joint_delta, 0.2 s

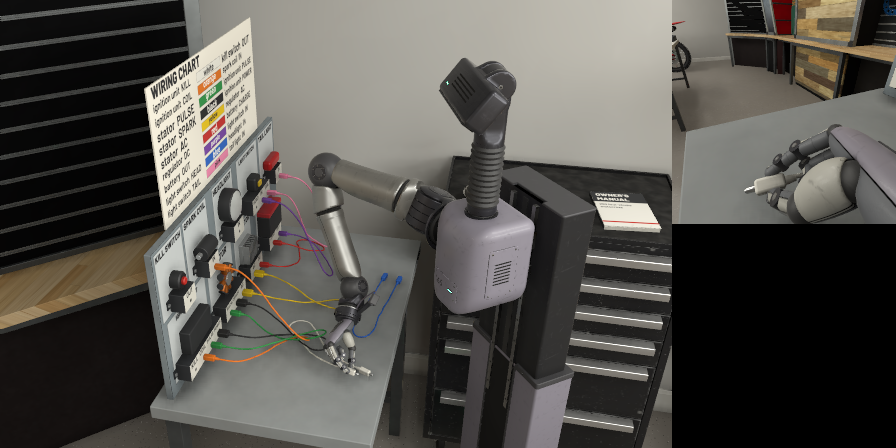R joints 113 53 1 134 -68 41 20, 311 -90 37, -7 73 -67, 100 10 0, 0, tips 7 32 102, 20 47 105, 5 38 53, -8 36 47. Torso joints 790. Base. Camera 836 1043 1122, -35 -80 -49, -91 40 -1

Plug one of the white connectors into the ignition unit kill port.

R493513554524666568482500t507516494i497482491m500500500r500499501 B500500500
